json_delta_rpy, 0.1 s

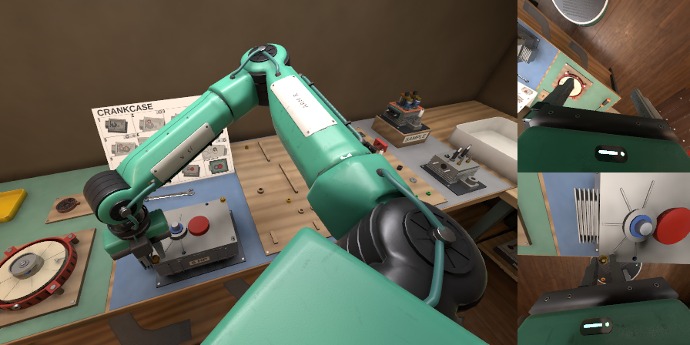R 459 -93 103, 0 -1 -100, -32 -95 1, 22. L 465 316 429, 0 0 -100, 0 100 0, 110. Base. Head -49 42. Camera 110 -62 598, 49 -56 -68, -75 -66 0

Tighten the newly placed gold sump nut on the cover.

{"right": {"rotation": {"roll": 0.1, "pitch": 0.1, "yaw": 11.5}}}
